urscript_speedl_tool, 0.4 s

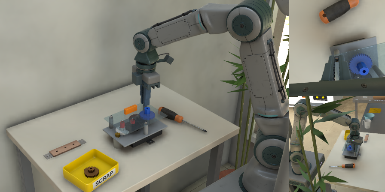R 19 672 1159, 0 100 -1, 51 -1 -86, 8. Camera 1617, 1 49 87, 100 -2 0

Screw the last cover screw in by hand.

speedl(in_tool([-0.002, -0.001, 0.000, -0.01, -0.01, 1.92]), a=5)
rq_move(202)
